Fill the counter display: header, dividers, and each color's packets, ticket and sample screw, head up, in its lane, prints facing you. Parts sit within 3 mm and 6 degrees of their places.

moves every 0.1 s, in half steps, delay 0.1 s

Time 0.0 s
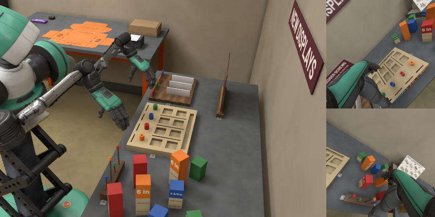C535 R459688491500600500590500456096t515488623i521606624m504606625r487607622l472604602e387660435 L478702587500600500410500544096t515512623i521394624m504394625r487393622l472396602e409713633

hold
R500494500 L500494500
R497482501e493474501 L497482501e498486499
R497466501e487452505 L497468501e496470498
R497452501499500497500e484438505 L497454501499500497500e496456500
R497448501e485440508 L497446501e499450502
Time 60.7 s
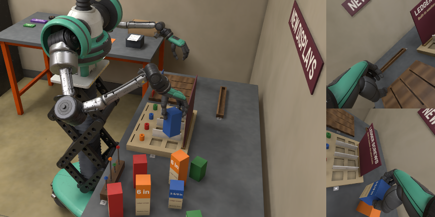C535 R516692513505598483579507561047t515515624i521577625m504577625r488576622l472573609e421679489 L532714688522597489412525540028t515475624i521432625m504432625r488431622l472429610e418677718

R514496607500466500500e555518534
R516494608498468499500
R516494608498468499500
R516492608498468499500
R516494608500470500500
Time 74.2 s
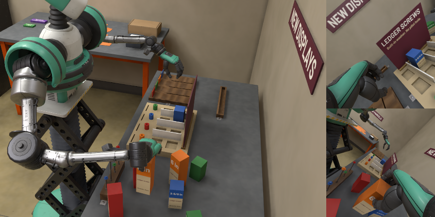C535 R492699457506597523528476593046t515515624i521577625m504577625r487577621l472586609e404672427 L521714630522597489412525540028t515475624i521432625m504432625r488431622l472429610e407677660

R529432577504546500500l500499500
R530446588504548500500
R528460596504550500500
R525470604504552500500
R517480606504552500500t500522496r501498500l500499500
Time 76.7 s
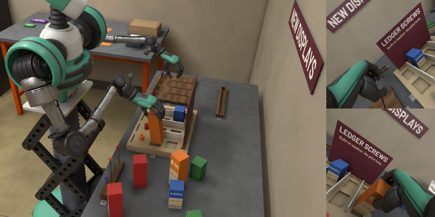C535 R498717541533595501592469478046t515515624i521577625m504577625r488577621l472583609e421703472 L521714631522597489412525540028t515475624i521432625m504432625r488431622l472429610e407677660

R500508500501494503500
R498510499
R496508498
R492502498
R491498496t502522496i499488498l500499500e500498491
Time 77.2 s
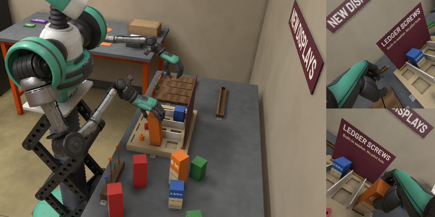C535 R498719541531595503594470481046t515515624i521577625m504577625r488577621l472583609e421703471 L521714631522597489412525540028t515475624i521432625m504432625r488431622l472429610e407677660

R489498495
R495498497499500502500
R501500503497500505500
R508500506496500507500
R509500509495500506500
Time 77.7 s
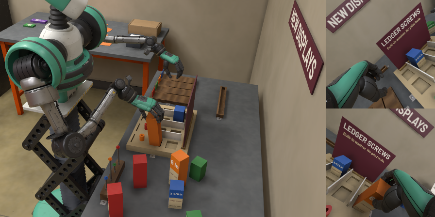C535 R497720541529596501594472481046t515516624i521577625m504577625r488577621l472582609e421703470 L521714630522597489412525540028t515475624i521432625m504432625r488431622l472429610e407677660

R507502508494500508500
R508500506496500509500
R511500505496500509500
R508500506496500507500
R506502505
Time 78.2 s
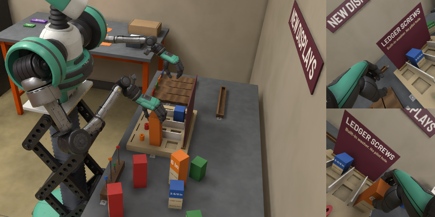C535 R499721542522597497596478482046t515516624i521577625m504577625r488577621l472582609e425702475 L521714630522597489412525540028t515475624i521432625m504432625r488431622l472429610e407677660

R505506503499500502500
R505508503
R505506503
R504506502
hold
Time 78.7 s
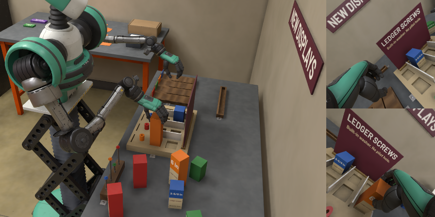C535 R501723543521598496596479483046t515516624i521577625m504577625r488577621l472582609e426702477 L521714631522597489412525540028t515475624i521432625m504432625r488431622l472429610e407677660

R500500500
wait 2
R500500500t501512498i500493499m500496499r500499500l500499500
Rt500501500i500499500m500499500r500499500l500499500
Rt500499500i500501500m500501500r500501500l500501500
Rt500499500i500502500m500502500r500502500l500503500
Rt500499500i500502500m500503500r500503500l500504500
Rt500498500i500502500m500503500r500503500l500503500
R500498500i500502500l500504500
R500486500t500494500i500507500m500506500r500507500l500505500
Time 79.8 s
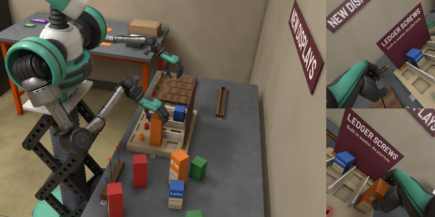C535 R501723543521598496596479483053t515512625i521580625m504580625r488580622l472586609e426702477 L521714631522597489412525540028t515475624i521432625m504432625r488431622l472429610e407677660

R500468500t500492500i500508500m500508500r500509500l500505499
R499440497500494500500t500494500
R498416495499486502500e529482492
R495404484498476504500l501500500e531476478
R490402471498468504500e527474464
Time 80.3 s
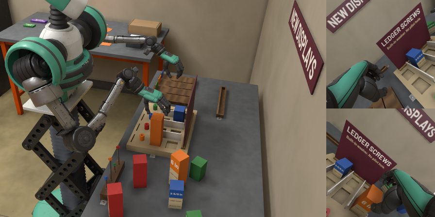C535 R501709543521598497597479489068t515505625i521588625m504588625r488589622l472591608e429700477 L521714631522597489412525540028t515475624i521432625m504432625r488431622l472429610e407677660

R484410452498462504500e512474448
R476422435497460505500e496476431
R471442419497458505500
R468462406496454504500
R465480400496452504500
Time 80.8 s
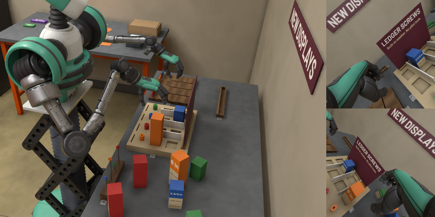C535 R495689527517599502595483525069t515505625i521588625m504589625r488589622l473591608e430694461 L521714631522597489412525540028t515475624i521432625m504432625r488431622l472429610e407677660

R463492399496452504500
R463500399495450506500
R463504399495448506500
R465510400496448504500e411452436
R465514400494450504500e418456453
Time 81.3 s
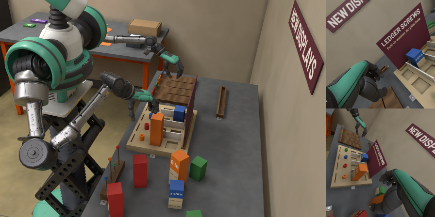C535 R485687500512599503574489567069t515505625i521588625m504589625r488589622l473591608e408684435 L521714630522597489412525540028t515475624i521432625m504432625r488431622l472429610e407677660

R465518400494450504500e430460465
R465522400495448502500e443468476
R465528400495450502500e455478487
R465534400495452502500
R466540403495452502500
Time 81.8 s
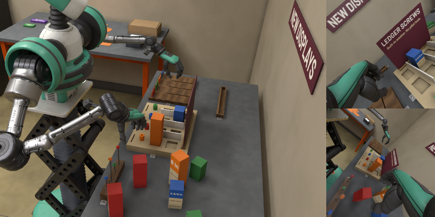C535 R475692474511599503536494593069t515505625i521588625m504589625r488589622l473591608e390675427 L521714630522597489412525540028t515475624i521432625m504432625r488431622l472429610e407677660

R465548404492454503500
R467554408493456501500
R469564413495458502500
R471576428495462502500
R476586441495466502500
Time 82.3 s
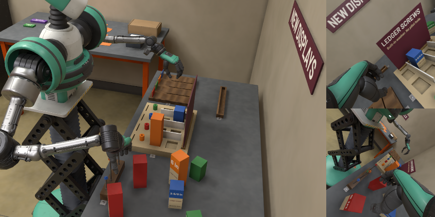C535 R466706450511599502495498600069t515505625i521588625m504589625r488589622l473591608e385672426 L521714631522597489412525540028t515475624i521432625m504432625r488431622l472429610e407677660

R485580463496474500500
R493564483497484501500
R497540496497492501500
hold
R500502500
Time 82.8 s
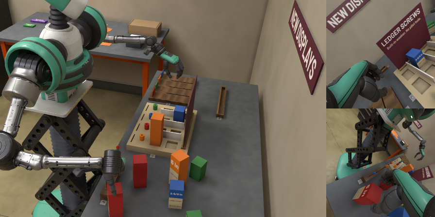C535 R464722443510599502478501597069t515505625i521588625m504589625r488590622l473591608e386675427 L521714630522597489412525540028t515475624i521432625m504432625r488431622l472429610e407677660

hold
Ri500498500m500499500r500499500l500498501
R499508497t500504500i500494500m500495500r500495500l500493501
R499520497500502500500l500494501
R498530499t500504500i500495500m500495500r500495500
R499532502t500504500i500495500m500495500r500495500l499497499
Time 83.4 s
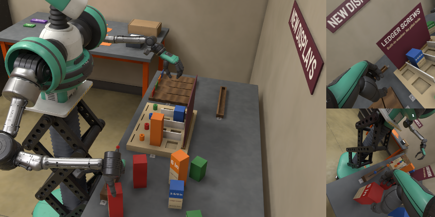C535 R464724443510599501478501598062t515507625i521584625m504585625r488586622l473585610e386675428 L521714631522597489412525540028t515475624i521432625m504432625r488431622l472429610e407677660

R499532502t500504500i500495500m500495500r500495500
R500532500501500498500t500504500i500495500m500495500r500495500l500497500
R501528498t500504500i500501500m500495500r500495500l500494500
R498524499t500504500i500502500m500495500r500495500
R500514500t500501500i500498500m500499500r500494500l500495500
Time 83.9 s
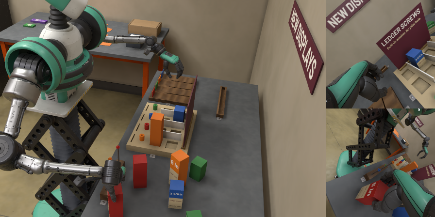C535 R463732443511599502479501598051t515512625i521579625m504578625r488579622l473580609e386678429 L521714631522597489412525540028t515475624i521432625m504432625r488431622l472429610e407677660

Rt500510499i500493500m500498499r500499500
R501502498t501518498i500489499m500496499r500498500
Rt501522496i500489498m500494498r500498500
hold
R500488500t500522496i499486498m500491498r500496499l500497500
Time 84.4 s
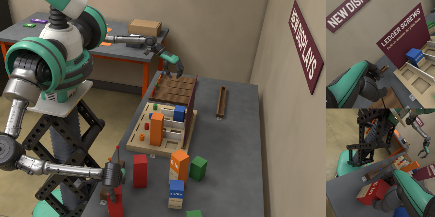C535 R463734443511599502478501598048t516515624i521578625m504578625r488577622l472575609e386679430 L521714631522597489412525540028t515475624i521432625m504432625r488431622l472429610e407677660

R502468501t500521496
R504438506
R507414512
R513400524500502500500
R519400538500506500500
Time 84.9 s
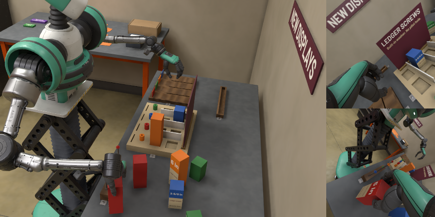C535 R464723444511599502479501598047t516515624i521577625m504577625r488576621l472572609e386675428 L521714630522597489412525540028t515475624i521432625m504432625r488431622l472429610e407677660

R528410552498506499500
R535422564498506499500
R543434575501508498500t499522496i500487498m500493499
R546444583501510498500
R548456588499510497500
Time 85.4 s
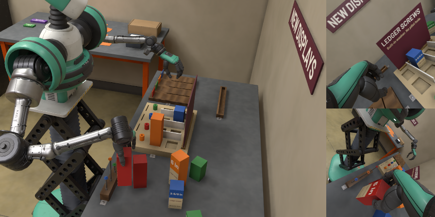C535 R472700459512599500484502599047t516515624i521577625m504577625r488576621l472572609e396674427 L521714630522597489412525540028t515475624i521432625m504432625r488431622l472429610e407677660

R549464591499508497500
R550470592500508496500
R550474594500510496500
R550478594499510497500
R549478595499510497500
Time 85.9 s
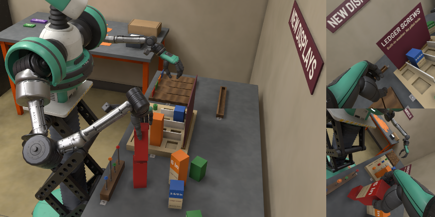C535 R486691483513599497493504600047t516515624i521577625m504577626r488576621l472572609e416679434 L521714630522597489412525540028t515475624i521432625m504432625r488431622l472429610e407677660

R549480595500510496500
R548482597498512495500
R546484596497512496500
R545484598499510497500t498522496r500498500
R544486600499510497500
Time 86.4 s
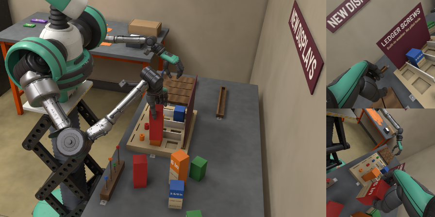C535 R499687509515599493503506600047t516515624i521577625m504577626r488576621l472572609e436679447 L521714630522597489412525540028t515475624i521432625m504432625r488431622l472429610e407677660

R542488599499510497500
R540490600500510496500
R539494602500508496500
R540504600499508497500e544472560
R539518597499508497500e536474558
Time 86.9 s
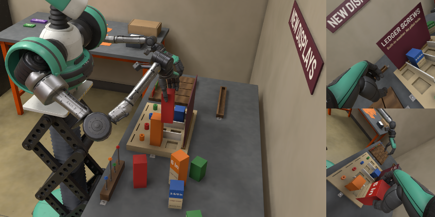C535 R511684538516598490512508599047t514515624i521577625m504577626r487577622l472572609e454673468 L521714631522597489412525540028t515475624i521432625m504432625r488431622l472429610e407677660

R534540588499510497500e522492560
R530562579499508497500e509508558
R524582561501508498500
R518596545501506498500
R511602528501504498500
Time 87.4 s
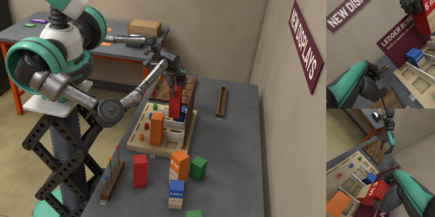C535 R519696558516598488519509598047t514515624i521577625m504577626r487577622l472572609e457673481 L521714631522597489412525540028t515475624i521432625m504432625r488431622l472429610e407677660

R505604516
R501590507t501522496r500496499
R499568502
R500538500
R499516497
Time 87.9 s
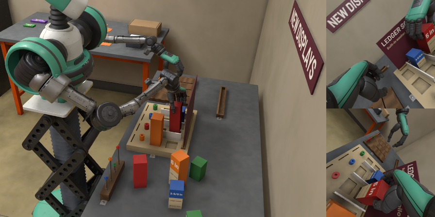C535 R521720562516598488521509597047t515515624i521577625m504577626r487576622l472572609e453681485 L521714631522597489412525540028t515475624i521432625m504432625r488431622l472429610e407677660

hold
hold
R500496500
hold
R499498502498500499500
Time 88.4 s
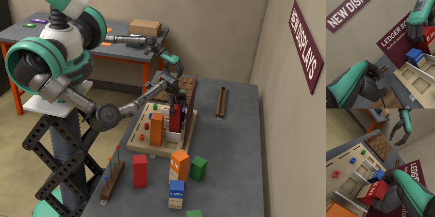C535 R521723562517598488521509597047t515515624i521577625m504577626r487576621l472572609e452681485 L521714631522597489412525540028t515475624i521432625m504432625r488431622l472429610e407677660

R499504502497498496500
R500506504497494496500
R498508504496494498500
R499508502
R499510502
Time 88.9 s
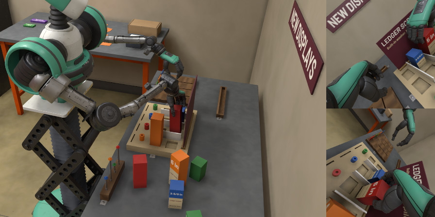C535 R521724563519597486518511598047t515515624i521577625m504577626r487576622l472572609e452681486 L521714631522597489412525540028t515475624i521432625m504432625r488431622l472429610e407677660

R496504504
R492500507e502496496
R491498509e504492496
R496498504502500501500e503494495
R501498498505500503500e502496492
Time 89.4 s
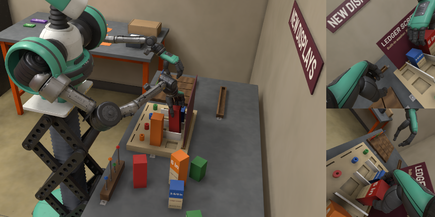C535 R520726564519597486518511598047t515515624i521577626m504577626r487576621l472572609e453681486 L521714631522597489412525540028t515475624i521432625m504432625r488431622l472429610e407677660

R506500492509500504500e501498489
R507500490511500505500e499500488
R505500489511500505500e497502492
R505500489509500504500e496502494
R504502491509502504500
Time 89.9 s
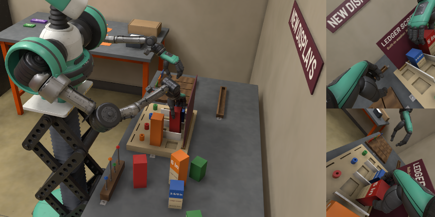C535 R521726562514599493518504598047t515515624i521577626m504577626r487576621l472572609e453680484 L521714630522597489412525541028t515475624i521432625m504432625r488431622l472429610e407677660

R505506494
R504508496502500501500
R504508497
R502508496
R502506496
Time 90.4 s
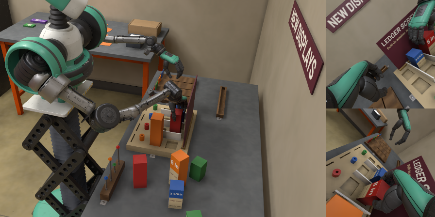C535 R523729561513599496518502598047t515515624i521577626m504577626r487576621l472572609e452681484 L521714631522597489412525540028t515475624i521432625m504432625r488431622l472429610e407677660

R502504496
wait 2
Rt500515498i500492499m500495499r501498500
R500498500t500503500i500498500m500499500r500499500
Rt500499500i500501500m500501500r500501500l500501500
Rt500499500i500502500m500502500r500502500l500502500
Rt500499500i500502500m500502500r500503500l500503500
Rt500499500i500502500m500503500r500503500l500503500
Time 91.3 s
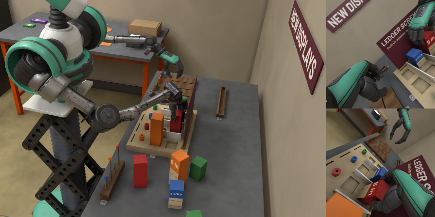C535 R523729560513599496518502598052t515512625i521579626m504578626r488578622l472573609e452681484 L521714631522597489412525540028t515475624i521432625m504432625r488431622l472429610e407677660

Rl500504500
R500488500t500494500i500506500m500507500r500507500l500512500
R500470500t500492500i500509500m500509500r500509500l500514500
R498446490500496500500t500494500r500508500
R497428479499490497500
R492428454500484496500l500502499
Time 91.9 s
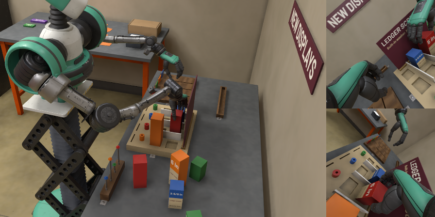C535 R523723560513599496517502599068t515505625i521588626m504588626r487588622l472589609e453680482 L521714631522597489412525540028t515475624i521432625m504432625r488431622l472429610e407677660

R489442428499478493500
R490458408499472493500t500501500l500501500
R492472400500468491500
R495480397502466492500
R500486395502466492500
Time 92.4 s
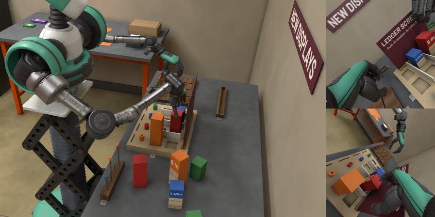C535 R521709541521598499496502600069t515505625i521589626m504589626r487589622l472592608e451677467 L521714630522597489412525540028t515475624i521432625m504432625r488431622l472429610e407677660

R503490394503466490500
R503494394503466490500
R504496393503464490500
R506496394504466491500
R508500394504468491500
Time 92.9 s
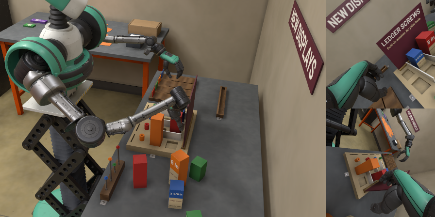C535 R521706513529595510465501594069t515505625i521589626m504589626r487589622l472591609e445674454 L521714631522597489412525540028t515475624i521432625m504432625r488431622l472429610e407677660

R508506394504470493500e499476475
R507516401504472493500
R506528407503474495500
R504538433502482496500
R503542468501490498500
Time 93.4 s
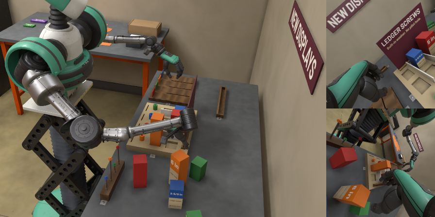C535 R523709486531592522441501580069t515505625i521589626m504589626r487589622l472591609e444670449 L521714630522597489412525540028t515475624i521432625m504432625r488431622l472429610e407677660

R500532491
hold
hold
hold
R500510500m500499500r500499500l500499500
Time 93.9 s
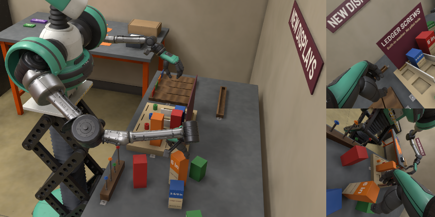C535 R523715482531592524437501578069t515505625i521589626m504589626r487589622l472591609e445670450 L521714631522597489412525540028t515475624i521432625m504432625r488431622l472429610e407677660

R502520501501500498500t500504500i500496500m500495500r500495500l500495501
R502526501l500495500
R500526500m500495500r500495500l500494500
R499526502t500503500i500496500m500495500r500495500l500496500
R499526502t500503500i500496500m500494500r500495500l500495500
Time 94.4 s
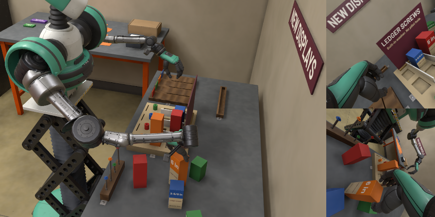C535 R523720482531592524437501578061t515508625i521585626m504584626r487584622l472585609e445672451 L521714631522597489412525540028t515475624i521432625m504432625r488431622l472429610e407677660

R498524499t500504500i500496500m500494500r500495500l500495500
R499524497t500504500i500495500m500494500r500495500l500495500
R501520498t500504500i500495500m500500499r500495500l500495500
R500516500t500499500i500495500r500495500l500495500
Ri500498500r500500499l500495500
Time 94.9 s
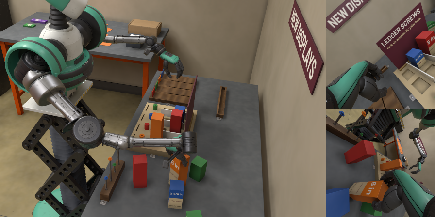C535 R523727482531592524437501578051t515512625i521579626m504578626r487577622l472577609e445673453 L521714631522597489412525540028t515475624i521432625m504432625r488431622l472429610e407677660

R500504500t500508499i500496499m500496500r500499500l500498500
Rt501518498i500493499m500493500r500499500
Rt502524496i500489498m500492499
R500498500r500497499
R502484501500502500500t501522496i500486498m501491498r500496499l500499500
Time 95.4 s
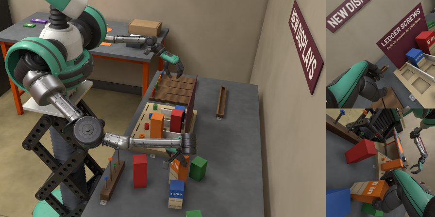C535 R523728482531592524437501578048t515515624i521577625m504577626r487577622l472573609e445674453 L521714631522597489412525540028t515475624i521432625m504432625r488431622l472429610e407677660

R501464507500506500500
R497444530501516498500t499522496
R491436554499526497500e470506470
R487436576500532496500e469510473
R487444590500536496500e473514482
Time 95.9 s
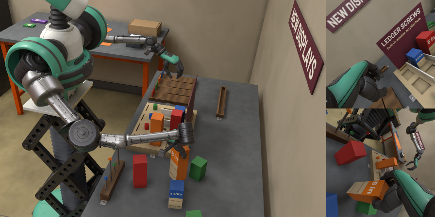C535 R523718488535592520446502584047t516514624i521577626m504576625r487575621l472573609e441674449 L521714630522597489412525540028t515475624i521432625m504432625r488431622l472429610e407677660

R488456597498540495500
R488464601498544495500
R487470603499544493500
R484478604499544493500
R482488605498542495500
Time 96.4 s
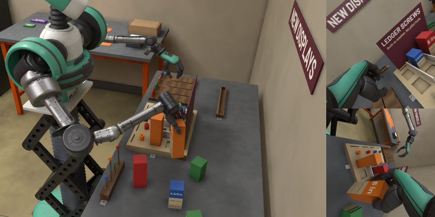C535 R520708513544590503481506598047t516514624i521576626m504576625r487575621l472572609e437678448 L521714630522597489412525540028t515475624i521432625m504432625r488431622l472429610e407677660

R482498605497540496500
R483518598497536496500
R485536584497532496500
R489544550499522497500
R495542520499512497500
